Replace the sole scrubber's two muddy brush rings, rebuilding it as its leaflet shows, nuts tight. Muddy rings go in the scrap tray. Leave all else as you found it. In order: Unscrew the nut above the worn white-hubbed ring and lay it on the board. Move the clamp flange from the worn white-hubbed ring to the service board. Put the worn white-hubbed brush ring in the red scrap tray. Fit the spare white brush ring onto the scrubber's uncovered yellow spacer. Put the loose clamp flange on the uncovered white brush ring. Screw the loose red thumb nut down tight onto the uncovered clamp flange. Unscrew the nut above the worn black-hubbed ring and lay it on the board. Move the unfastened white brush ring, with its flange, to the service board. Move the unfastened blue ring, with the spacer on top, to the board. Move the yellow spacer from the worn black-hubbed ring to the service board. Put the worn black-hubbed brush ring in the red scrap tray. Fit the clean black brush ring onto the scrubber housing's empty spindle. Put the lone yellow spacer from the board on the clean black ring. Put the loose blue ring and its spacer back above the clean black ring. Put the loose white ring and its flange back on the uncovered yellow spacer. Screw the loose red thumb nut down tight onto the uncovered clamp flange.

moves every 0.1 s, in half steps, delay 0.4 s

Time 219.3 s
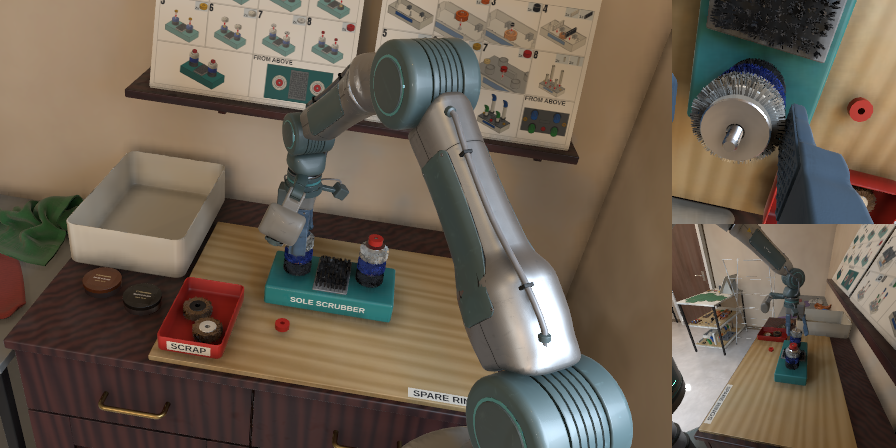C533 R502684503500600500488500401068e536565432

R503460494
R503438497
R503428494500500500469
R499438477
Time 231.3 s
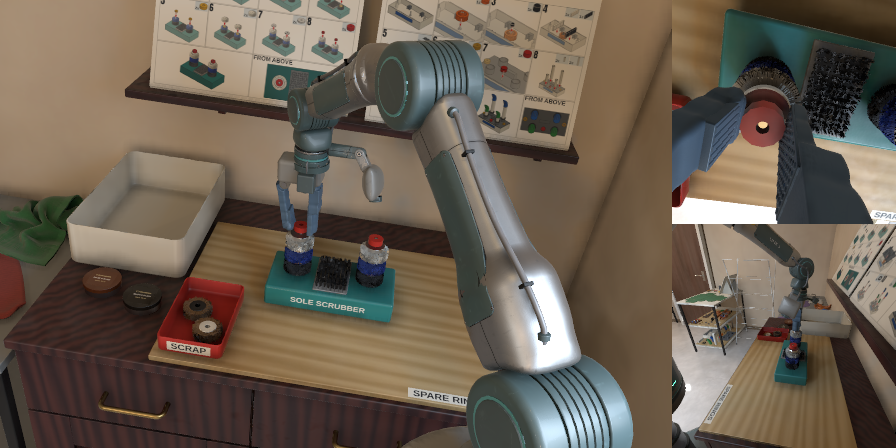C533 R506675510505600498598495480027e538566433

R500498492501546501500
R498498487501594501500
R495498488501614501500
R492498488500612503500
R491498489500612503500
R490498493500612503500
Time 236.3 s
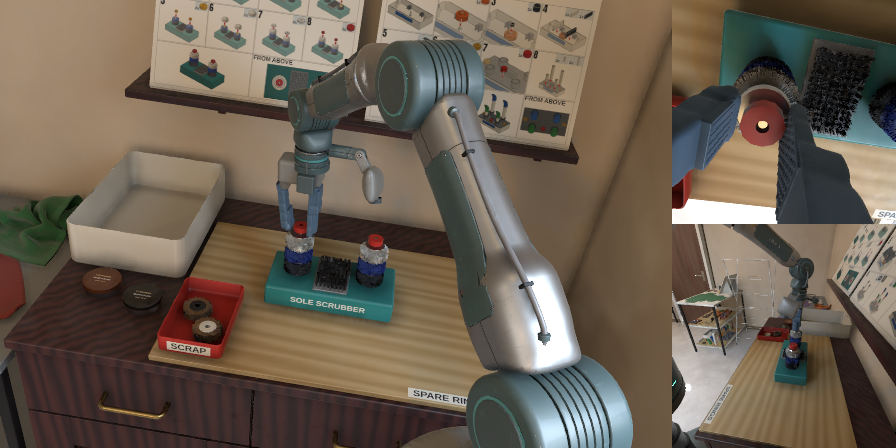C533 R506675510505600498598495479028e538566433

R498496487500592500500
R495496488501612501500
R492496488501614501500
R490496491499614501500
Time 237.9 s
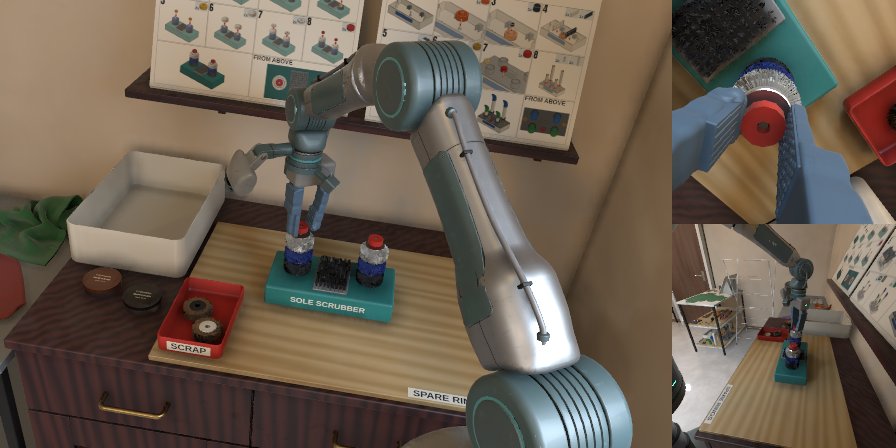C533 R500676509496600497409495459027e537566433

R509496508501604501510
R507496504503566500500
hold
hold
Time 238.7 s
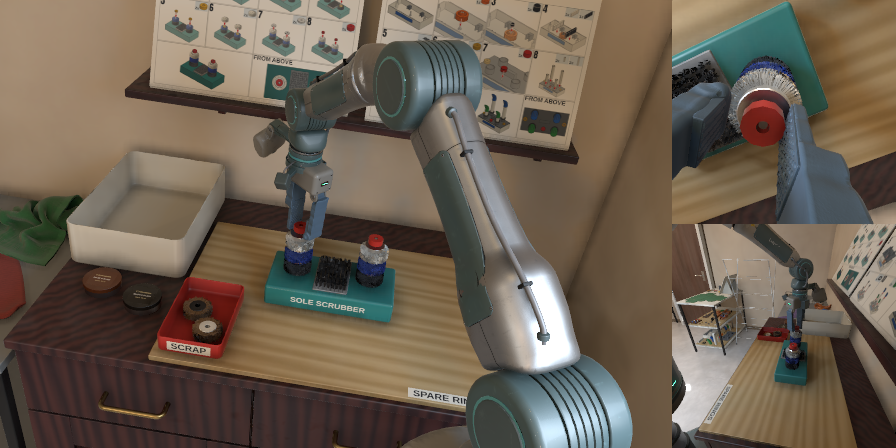C533 R500676513497600504432495573037e537566433

R494498486500402500500
R496498480500384500500
R500496479500380500500
R505498480500378500500
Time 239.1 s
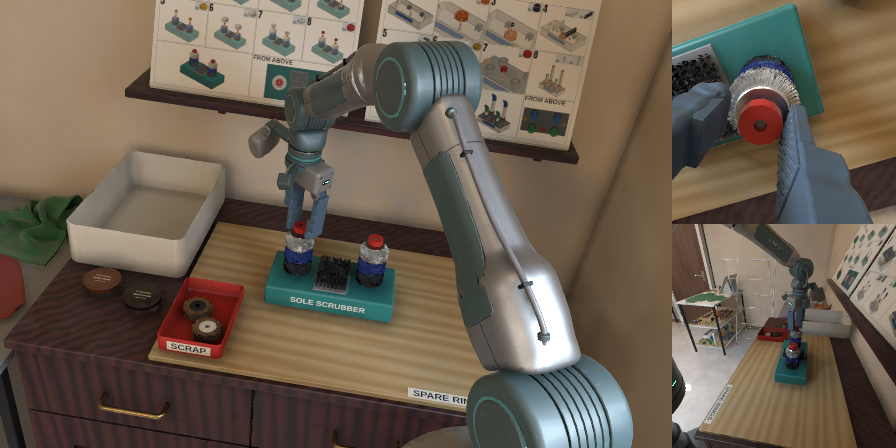C533 R500675513497600503422495562037e537566433

R509498481499378499500
R513498482499380499500
R515496484499380499500
R516496488499380499500
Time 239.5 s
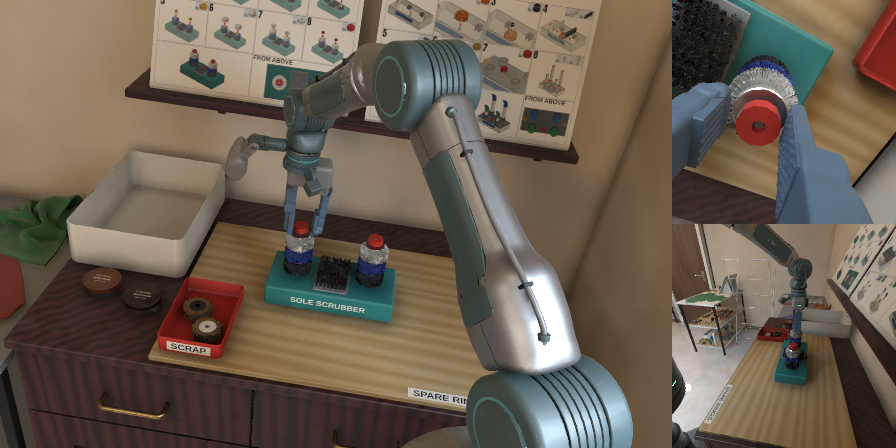C533 R499676510495600500402495483037e537566433

R519498491499380499500
R521498495499380499500
R521496500500380500500
R520496505500380500500
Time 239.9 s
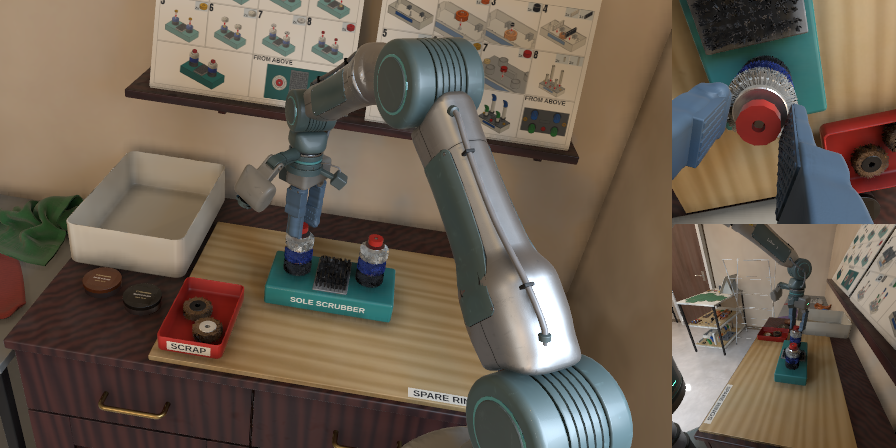C533 R501676507498600496451496413037e537565432

R517498508499380499500
R515498511500380497500
R511498512501386499500
R505496510501420499500
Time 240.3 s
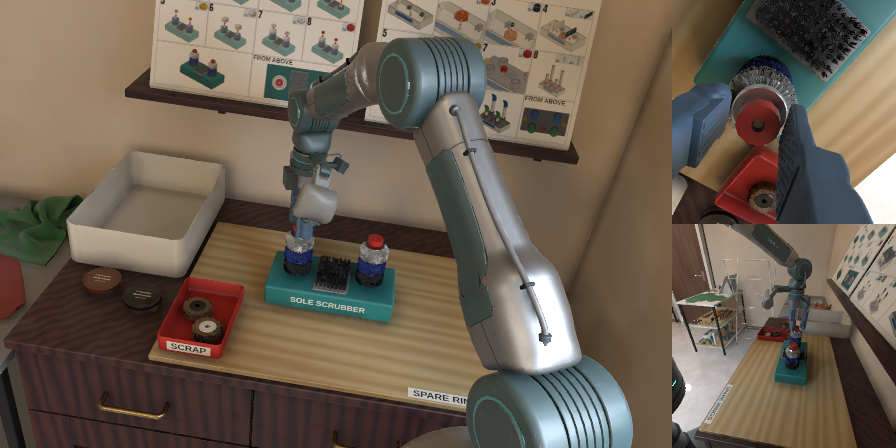C533 R505676507501600496537495407037e538565432

R499496504500458500463
R499496501500484500500
hold
R501496499
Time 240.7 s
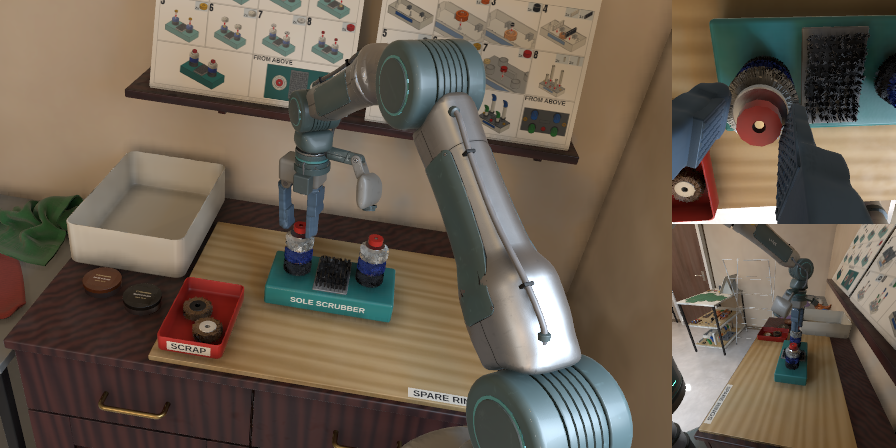C533 R507676509505600498594495466037e538566433

hold
R501496499501500501500
hold
hold
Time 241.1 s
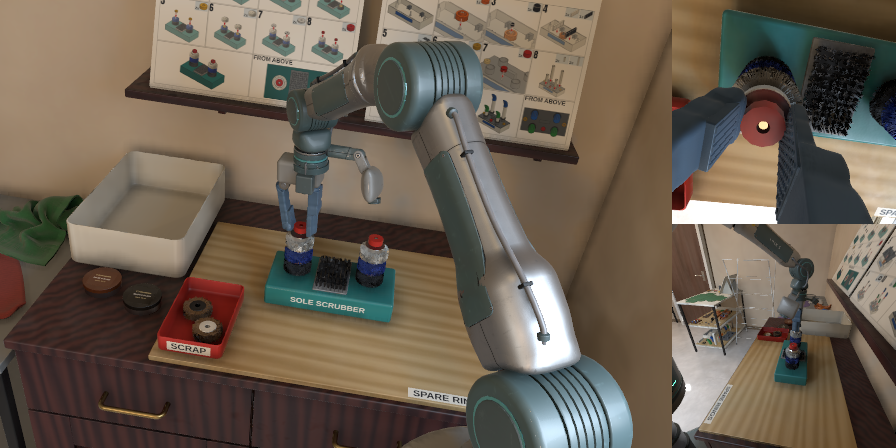C533 R506676510505600498597494477027e537566433

R501496493501546501500
R498496487501592501500
R494496486501612501500
R492496488500612503500
R490496491500612503500
R490496493500612503500
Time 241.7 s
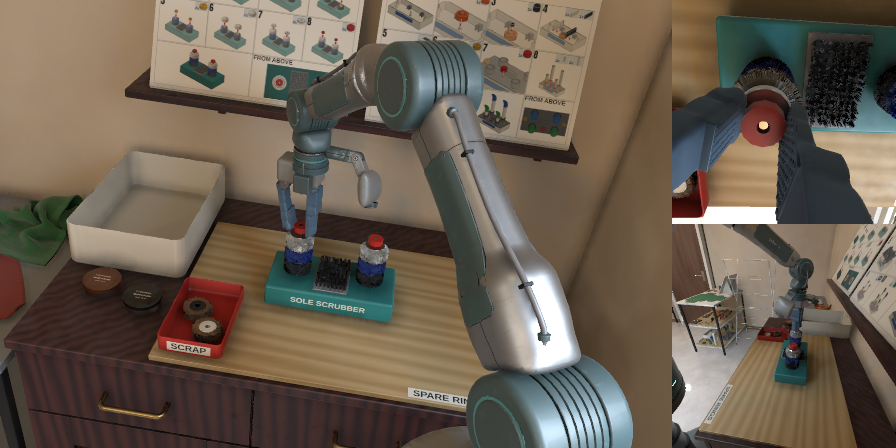C533 R506676509505600497585495447027e537566433

R490496496500612503500
R489496498500612503500
R490496502501612501500
R490496505501612501500
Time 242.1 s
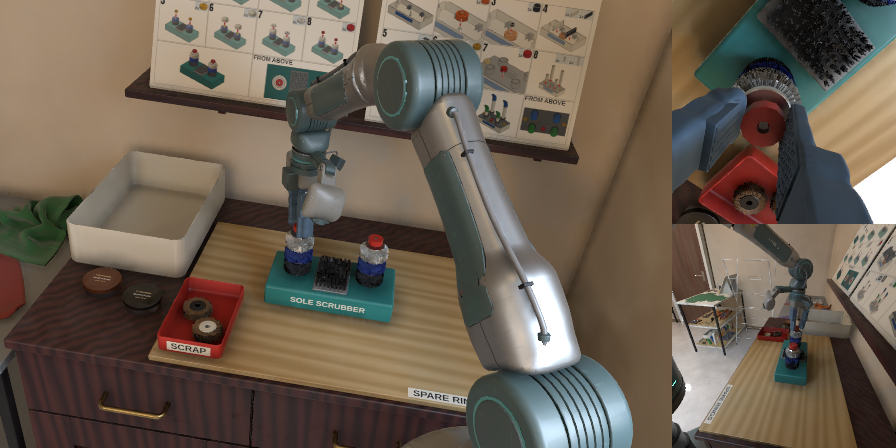C533 R504676507502600495528495404027e537566433

R492496506503612503500
R493496507503612503500
R496496510501612501500
R499496510501612501500
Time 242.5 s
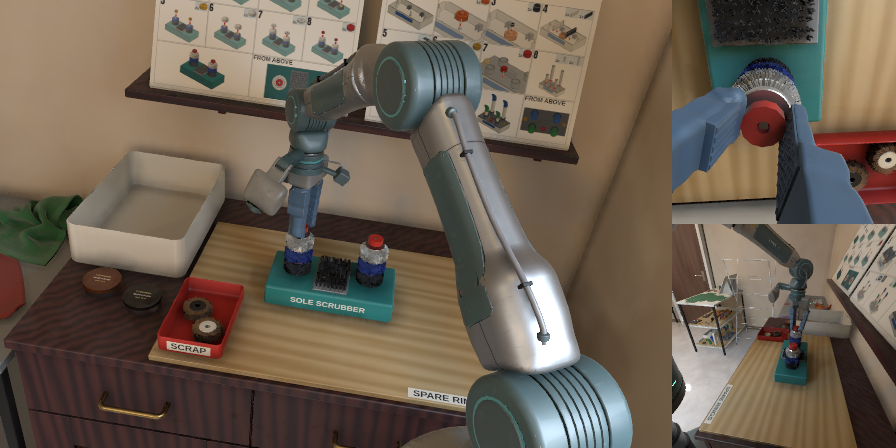C533 R501676507498600495449495414027e537566433

R501496511501612501500
R503496511501612501500
R508496510501612501500
R509496508501604501510
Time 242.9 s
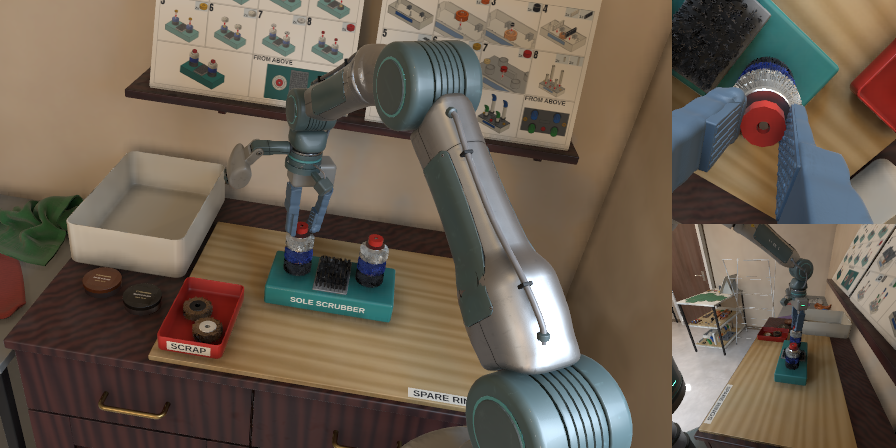C533 R499676510495600499401495490027e537566433

R507496504501566501500
R506496500500526500500
hold
R503496497501496499500
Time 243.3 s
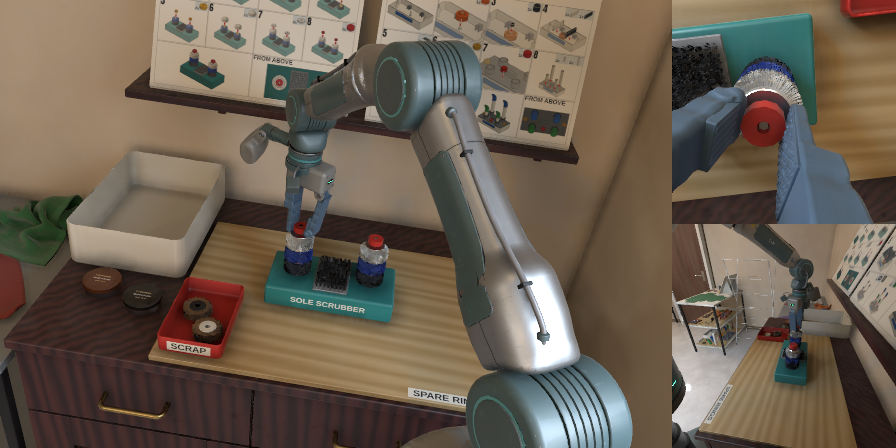C533 R500676512496600503418495558027e537566433

R500498497503488500500
R496498499500474500500
R493496493500438500500
R492498485500402500500
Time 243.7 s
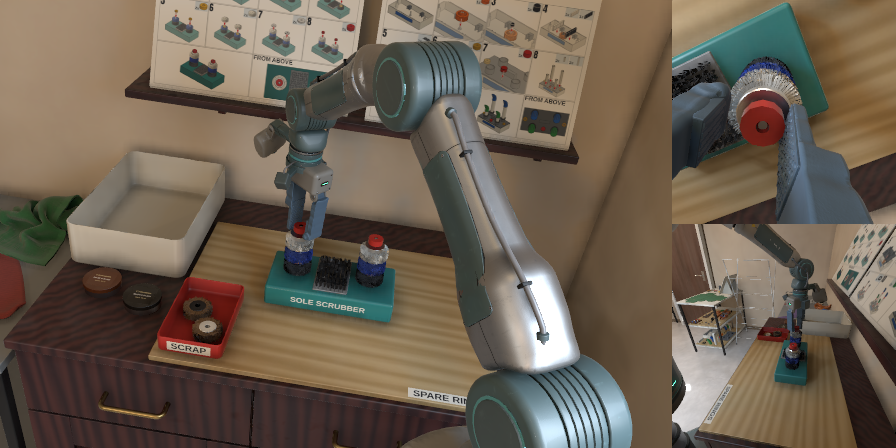C533 R500676513497600503432495573037e537566433

R496496480500384500500
R500496479500380500500
R505496480500380500500
R509498481499380499500
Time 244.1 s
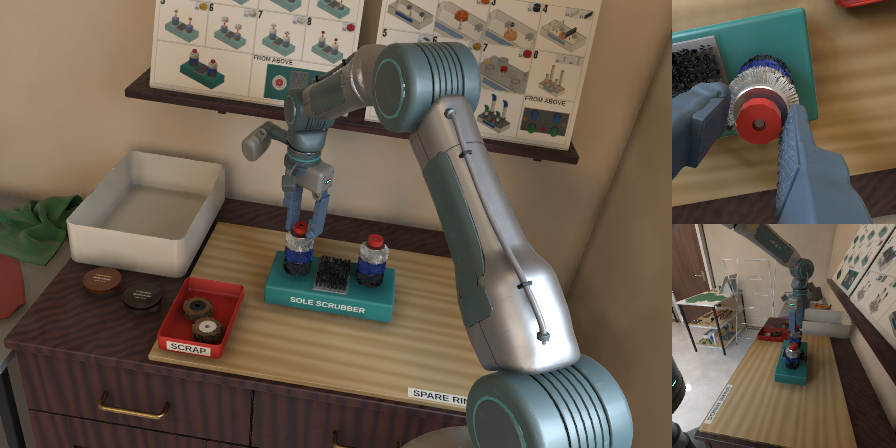C533 R499676512496600502407495538037e537566433

R513498482499380499500
R515498484499380499500
R516496488499380499500
R519498491499380499500
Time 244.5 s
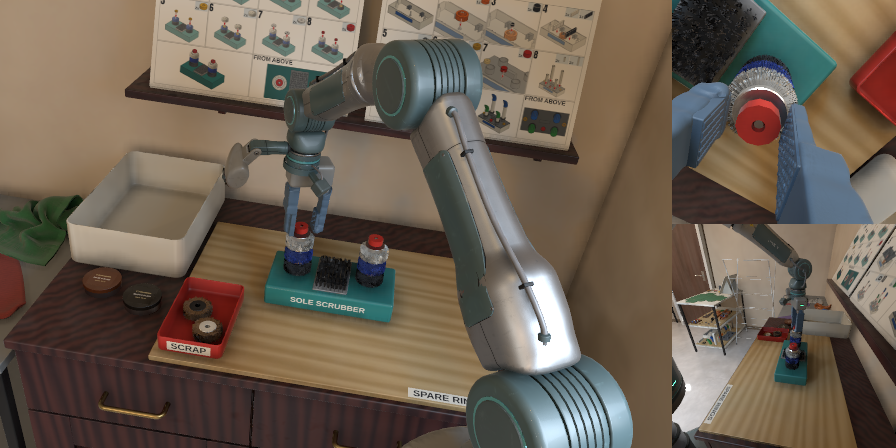C533 R499676509495600499407495462037e537566433

R521498495499380499500
R520498499500380500500
R520496505500382500500
R517496508499382499500
